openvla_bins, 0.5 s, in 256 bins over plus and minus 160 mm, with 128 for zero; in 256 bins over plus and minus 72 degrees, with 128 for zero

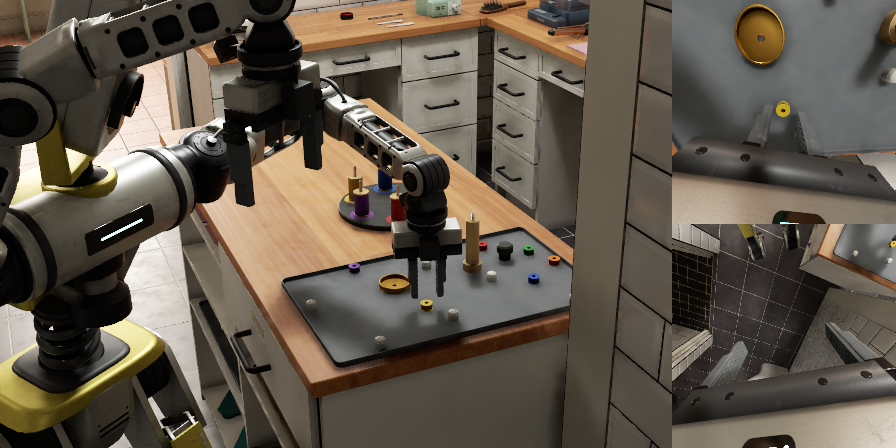R -63 -55 1085, 5 90 43, 60 -37 71, 110. L 154 110 1619, 5 90 44, 100 -7 3, 32. Base. Camera 848, -5 -90 -43

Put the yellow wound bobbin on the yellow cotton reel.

128 128 128 128 128 128 255 128 136 130 128 128 128 74 128 128 128
